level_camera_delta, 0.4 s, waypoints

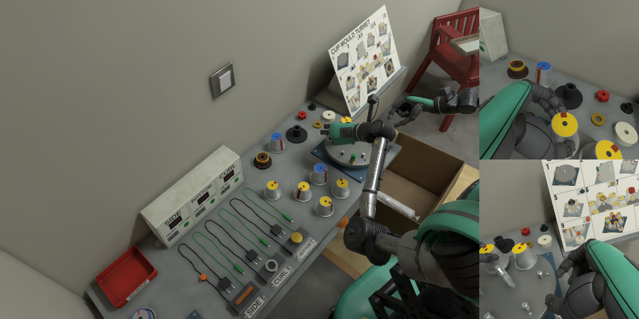R 469 870 832, -68 71 -19, -27 0 96, 15, tips 15 25 124, 15 68 125, 6 43 74, -10 40 66, -21 39 59. L 262 888 824, 3 74 68, 100 -1 -3, 35, tips 15 -18 124, 24 -67 125, 6 -70 125, -10 -43 56, -22 -41 51. Base. Camera 1000, -8 78 62, 100 10 0

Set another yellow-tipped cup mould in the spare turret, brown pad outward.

R500500500t500500500i500500500m500500500r500500500l500500500 L500508499499500500485t504470491i498514496m499514495r500500500l500500500 B500500500
